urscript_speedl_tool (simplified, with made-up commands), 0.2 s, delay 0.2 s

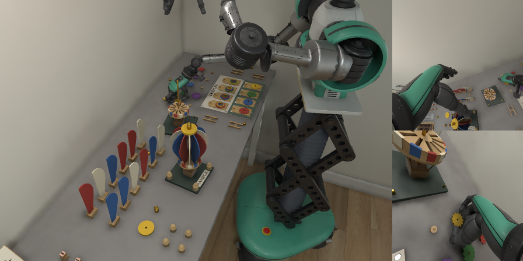R -85 966 1260, 0 100 0, -92 0 -38, 26, tips 16 18 106, 16 76 108, 6 43 74, -10 40 66, -21 39 60. L -33 433 1072, 0 100 0, 99 0 -11, 96, tips 15 12 123, 21 -106 124, 4 -106 125, -13 -107 122, -28 -104 102. Base. Camera 975, 0 68 74, 100 0 0

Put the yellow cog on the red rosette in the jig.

right: speedl(in_tool([0.000, 0.000, 0.000, 0.00, 0.00, 0.00]), a=5)
right: rq_move(209)
right: set_thumb([0.000, 0.000, 0.000])
right: set_index([-0.001, -0.016, 0.000])
right: set_middle([0.000, 0.000, 0.000])
right: set_ring([0.000, 0.000, 0.000])
right: set_little([0.000, 0.000, 0.000])
left: speedl(in_tool([0.000, 0.000, 0.000, 0.00, 0.00, 0.00]), a=5)
left: rq_move(0)
left: set_thumb([0.000, 0.000, 0.000])
left: set_index([0.000, 0.000, 0.000])
left: set_middle([0.000, 0.000, 0.000])
left: set_ring([0.000, 0.000, 0.000])
left: set_little([0.000, 0.000, 0.000])
set_base([0.000, 0.000, 0.00])
